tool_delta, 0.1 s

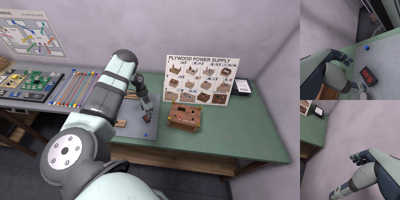R 520 214 -184, 0 100 0, 69 0 73, 81, tips 13 -10 103, 18 89 104, 3 90 105, -11 90 102. L -23 679 435, 0 100 -1, -56 1 83, 57, tips 13 -5 105, 20 -74 105, 5 -74 105, -8 -34 56. Base. Head 43 52. Camera 764, 0 79 62, 100 0 0

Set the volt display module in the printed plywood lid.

R500500500500500500500 L501500532500500500501t500500500i500500500m500500500r500500500 B500500500
